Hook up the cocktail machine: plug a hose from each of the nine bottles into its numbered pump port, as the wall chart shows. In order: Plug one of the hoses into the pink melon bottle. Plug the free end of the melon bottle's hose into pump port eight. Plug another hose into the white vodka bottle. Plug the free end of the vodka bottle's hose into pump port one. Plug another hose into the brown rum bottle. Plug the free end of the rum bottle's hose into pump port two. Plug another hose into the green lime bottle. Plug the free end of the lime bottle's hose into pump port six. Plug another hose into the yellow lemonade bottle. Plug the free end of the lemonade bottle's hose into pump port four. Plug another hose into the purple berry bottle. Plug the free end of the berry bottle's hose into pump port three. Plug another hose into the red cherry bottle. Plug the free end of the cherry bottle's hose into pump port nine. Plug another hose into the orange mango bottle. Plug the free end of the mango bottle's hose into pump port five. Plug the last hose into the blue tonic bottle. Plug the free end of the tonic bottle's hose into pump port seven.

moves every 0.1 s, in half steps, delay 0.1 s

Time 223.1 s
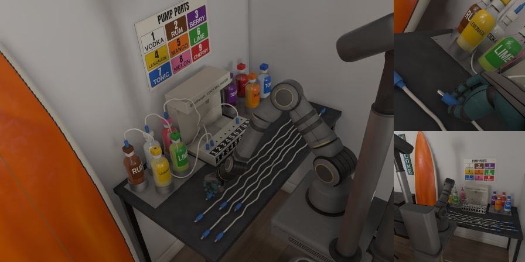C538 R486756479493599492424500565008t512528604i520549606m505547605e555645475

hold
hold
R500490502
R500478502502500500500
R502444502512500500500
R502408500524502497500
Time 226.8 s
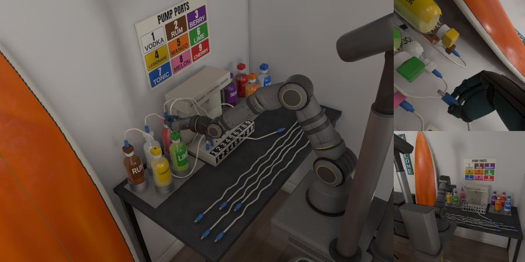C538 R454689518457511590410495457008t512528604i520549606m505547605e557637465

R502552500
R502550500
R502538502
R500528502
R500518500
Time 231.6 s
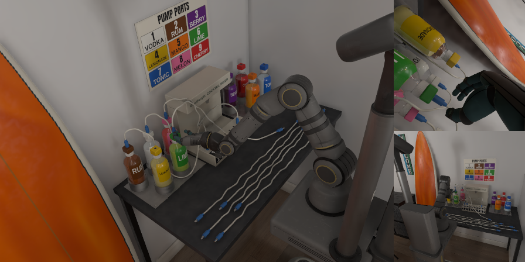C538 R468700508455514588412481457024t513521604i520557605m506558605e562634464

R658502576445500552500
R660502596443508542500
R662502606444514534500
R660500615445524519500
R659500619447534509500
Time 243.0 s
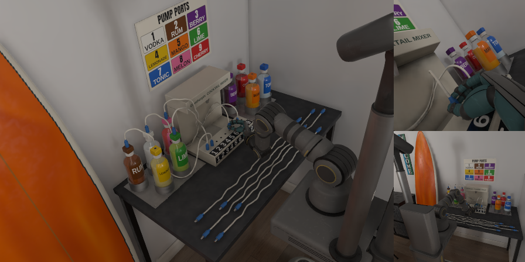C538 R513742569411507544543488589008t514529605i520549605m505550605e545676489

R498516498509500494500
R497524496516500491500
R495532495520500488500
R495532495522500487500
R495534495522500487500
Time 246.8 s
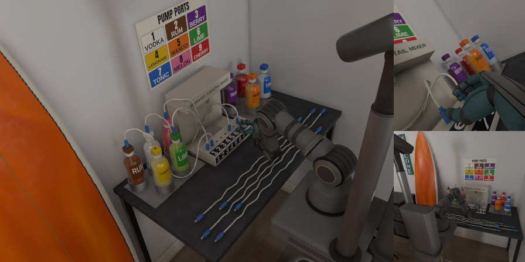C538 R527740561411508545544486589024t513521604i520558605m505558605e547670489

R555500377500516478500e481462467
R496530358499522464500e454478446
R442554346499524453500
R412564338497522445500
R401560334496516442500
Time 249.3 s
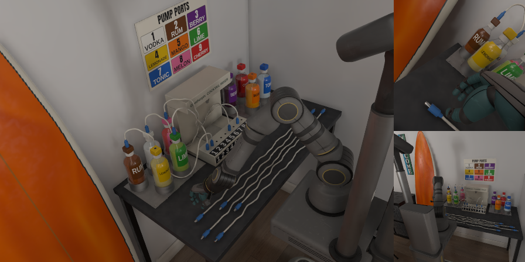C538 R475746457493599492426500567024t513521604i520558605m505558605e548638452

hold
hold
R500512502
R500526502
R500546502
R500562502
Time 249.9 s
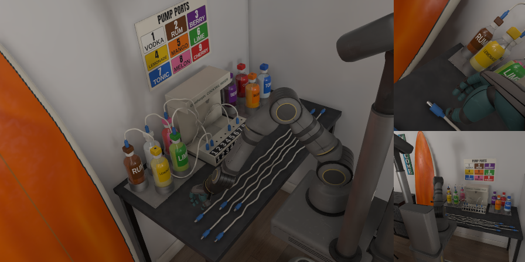C538 R475748457493599492426500567024t513521604i520558605m505558605e546640453

R502572502
R502572502
R500558502
R500540502
R500522502
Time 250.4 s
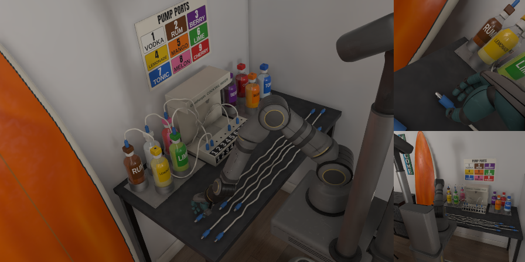C538 R475761457493599492426500567024t513521604i520558605m505558605e539648455

hold
hold
R502504500
Rm501501501
R502502500t500505500i500495500m500496501
hold
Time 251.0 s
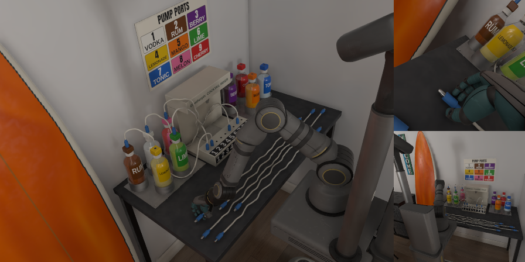C538 R475762457493599493426499567022t513522604i520557605m505557605e538649456

Ri500495500
Rt500504500i500495500m500495500
Rt499504500i500495500m500495500
Rt499502500i499498500m500495500
Rt500499500i499500500m500495500
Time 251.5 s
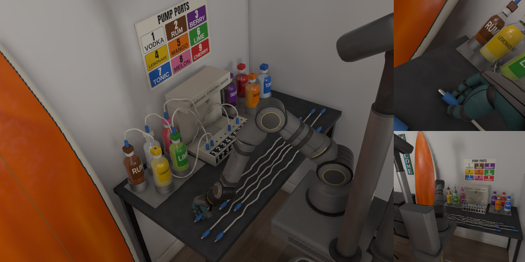C538 R475762457493599493426499567011t512527605i521551606m505550605e538648456

Rm500496500
Rt501505499i500496499m500499500
Rt501514496i499493498m500498499
Rt502521493i498490497m500495497
Rt502521492i498489496m499493496
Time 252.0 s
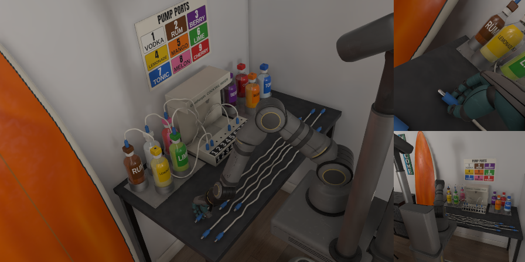C538 R475762457493599492426500567009t513529604i520551606m505549604e538649456

R502500500m499492496
R502494500i498488496
R500486502i498489496
R500474502
R500466502
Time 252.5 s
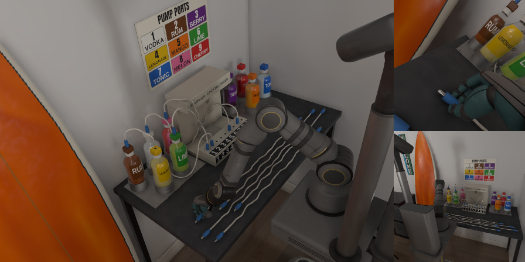C538 R475761457493599492426500567008t512529604i520550606m505549604e539648455

R502462500
R502468500
hold
R500488502
hold
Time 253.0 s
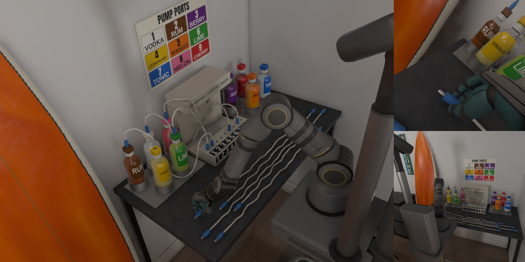C538 R475756457493599492426500567008t512529604i520550606m505549604e542644454

hold
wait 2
R500492502
R500480500502500500500
R497448496506498501500e529474490
R492414491510496500500
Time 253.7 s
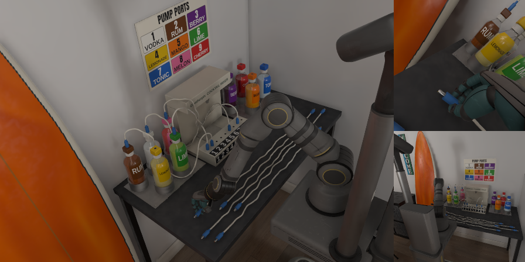C538 R475754457493599493426500567008t512529604i520550606m505549604e543642453

R482374481523494502500
R474348471535490501500
R459336457549484500500
R450336453559480500500
R440346453571476500500
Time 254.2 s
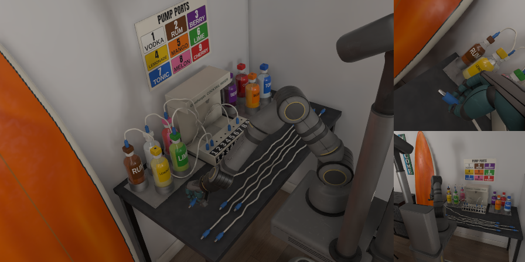C538 R470730453492599511422487561008t512529604i520550606m505549604e554634446

R432358457579474498500
R425376464586472499500
R421390473589472498500
R420406486591472498500
R420418500593470496500
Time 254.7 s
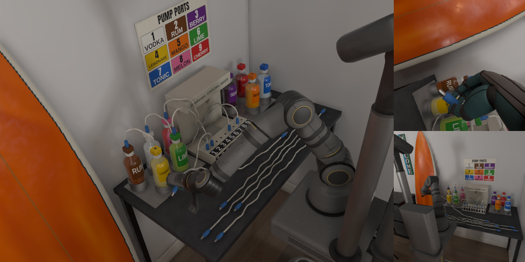C538 R455703447485578561413461529008t512529604i520550606m505549604e549637439

R420428516595470493500
R424438536594470491500
R426446560591468488500
R432454587589468484500
R443460620580468480500
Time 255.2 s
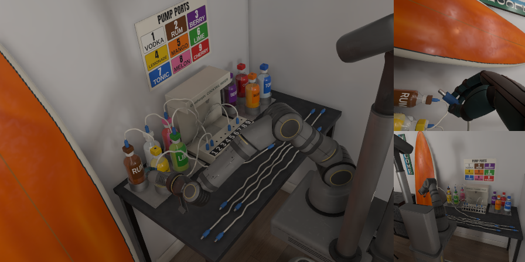C538 R441691452475536590409460490008t512529604i520550606m505549604e542642437

R457466650569470476500
R478472672549474472500
R496480684532478469500
R515498675514482471500
R523514654503486473500
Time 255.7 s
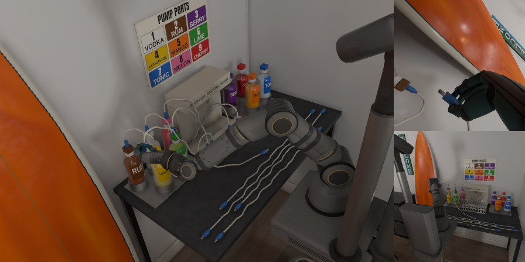C538 R434684484460506592409486461008t512529604i520550606m505549604e544641446

R522524608496490480500
R515526564495496487500
R508518529
R504510511497500496500
hold
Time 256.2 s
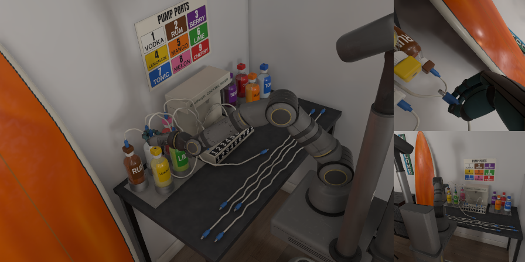C538 R436688497457512590410493458008t512529604i520550606m505549604e546640452

hold
hold
hold
hold
R500510500
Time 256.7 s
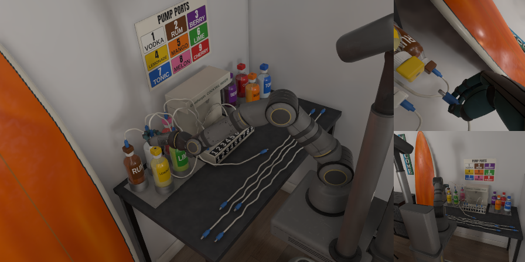C538 R437688498458512590409494458008t512529604i520550606m505549604e546640452

R502522500
R500538500
R500548502
R500552502
R502550502
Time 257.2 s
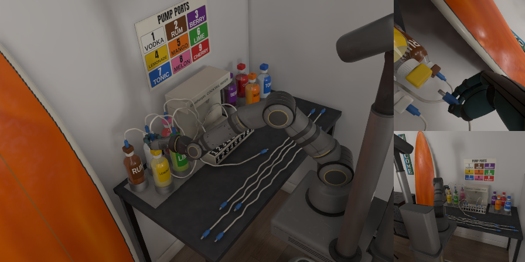C538 R436694497458512590409493458008t512529604i520550606m505549604e543643453

R502540502
R502528502
R502518502502500502500
R502512500
hold
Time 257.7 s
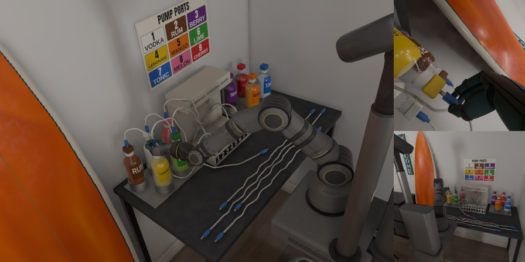C538 R437700497457511590410493458008t512529604i520550606m505549604e541645453

R500506500502500500500
hold
hold
hold
R500510502497500505500
R501518504496500509500
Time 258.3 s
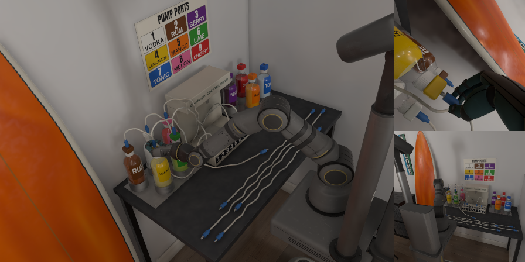C538 R437700497457510590410494458008t511529604i520550606m505549604e540646453

R501526504493500516500
R501534506489500518500
R501536506490498520500
R501536504487498519500
R501534504490498512500
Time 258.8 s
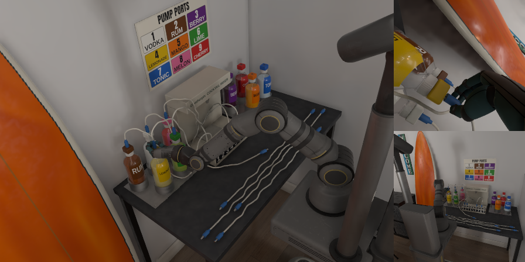C538 R437703498456509589411481458008t508530604i520550606m504551605e538649455

hold
R503528504
hold
hold
hold
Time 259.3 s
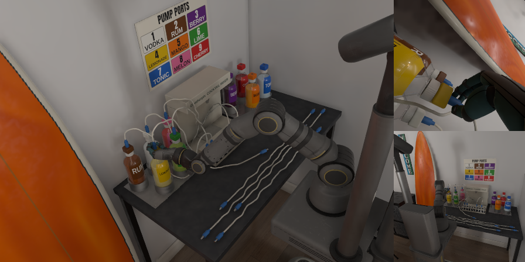C538 R437704497455509589413475458007t507531603i520550606m504552605e537650456

R499514504502502487500
R499506504506502480500
R500500502509500474500
R500494500509500474500
R500492500506500478500
Rt504514495i499491497m500493497
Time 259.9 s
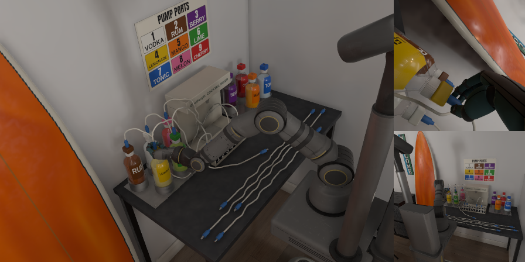C538 R437703497457510590410488458008t510530604i520551606m504550605e539648454

R500494502502500491500t500505498i499497499m500498499
Rt498500500i499500500m500501500
Rt498500500i499501500m500502500
R500496502t498499500i500502500m500503500
Rt499499499i500502499m500503500
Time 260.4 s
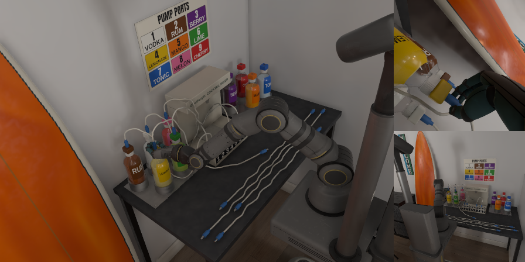C538 R437703497457511590410492458012t509528604i520552606m504551605e539647454

Rt500496499i500505499m500504500
Rt502495500i500503500
Rt503496500
Rt503498501m501501501
Rt502499501
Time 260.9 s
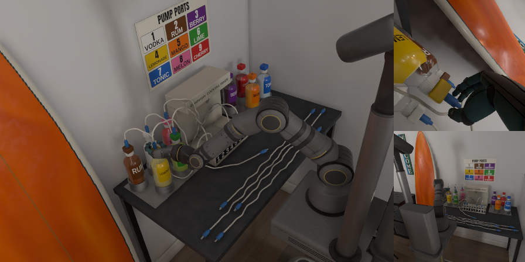C538 R437703497457511590410492458021t511523604i520556606m505556605e539647454

hold
Rt501499500i500501500m500501500
R504500497t501499500
R507498493
R513496475e509488496
R523490454
R539476423
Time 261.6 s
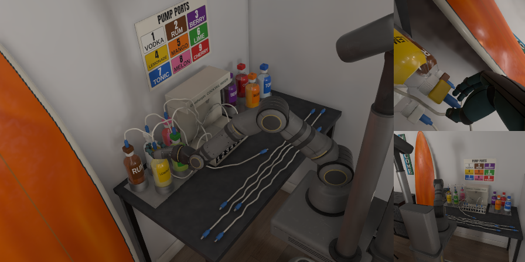C538 R438703495457511590410492458023t513522604i520557606m505557605e540645453

R557462390
R573446365500502502500
R586434350500504502500
R595424344501508504500
R602418347501512504500
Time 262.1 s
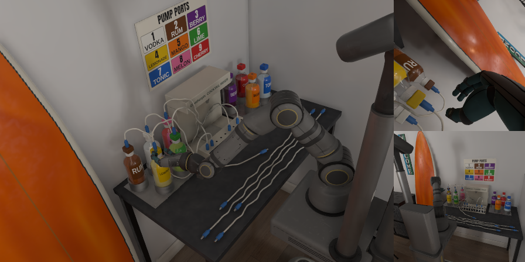C538 R449694474457510590410491458023t513522604i520557606m505557605e552634443

R610412355500516508500
R616410366500522510500
R629408390499532515500
R638412417498542519500
R644428467495556524500
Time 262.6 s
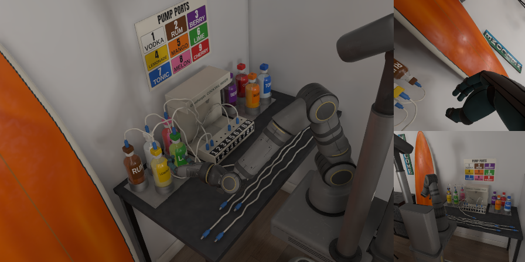C538 R470678448468508594406485469023t513521604i520557606m505557605e569627436

R644448516491566528500
R632478569488574533500
R619502606487576535500
R604524632485576536500
R593540648483572536500
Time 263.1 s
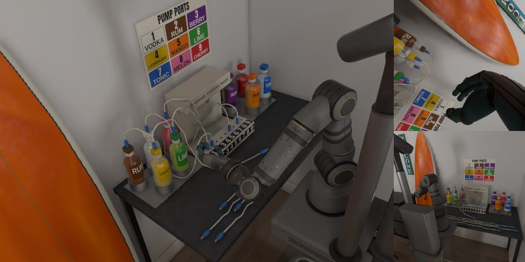C538 R496671455507512599406467510023t513521604i520557606m505557605e575626436

R587554656480568535500
R581564661478562535500
R578572662477558535500
R578578664475554538500
R578584662475550538500
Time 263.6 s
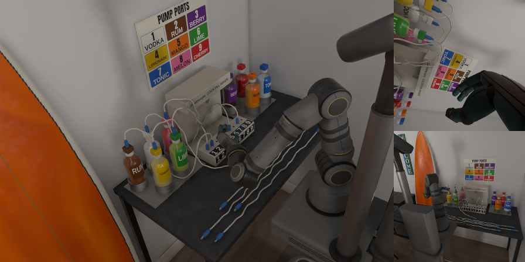C538 R513683483542530586429452551023t513521604i520557606m505557605e571626440

R580588661473544538500
R579592658469538539500
R580594655467532539500
R583598650463524540500
R585600646459518541500
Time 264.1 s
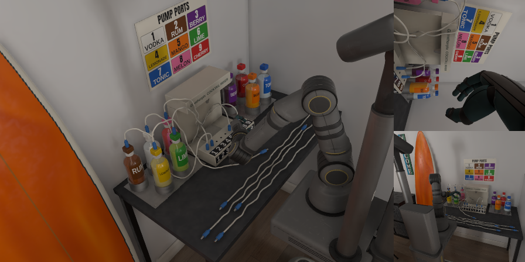C538 R527700512552556565458451576023t513521604i520557606m505557605e567628447

R587602639455508542500
R588602633451502540500
R588600621449492541500
R583598610447486539500
R578590594448478535500
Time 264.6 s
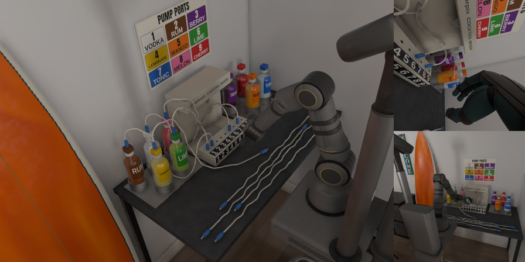C538 R543720537537583542473467590023t513521604i520557606m505557605e568629456

R573584577449474531500
R565578558452472526500
R558574543453474522500
R547568529459474519500
R535560523464478515500
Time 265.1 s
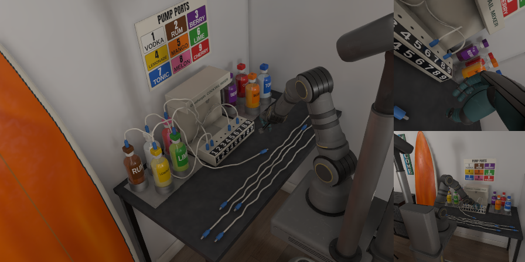C538 R554736549515597517463490592023t513521604i520557606m505557605e575634471

R524542516476482513500
R515526511486488509500
hold
R503506504
hold
